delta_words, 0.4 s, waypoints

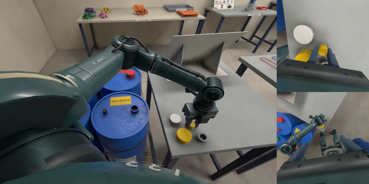R 212 20 242, 0 100 0, 77 0 -64, 110. L 232 477 292, 0 100 0, 100 0 8, 29. Base. Head 40 44. Camera 498, 0 69 72, 100 0 0

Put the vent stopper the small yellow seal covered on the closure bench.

R right 0 L down 1 tipaway 0 open 12 B500500500 E497498
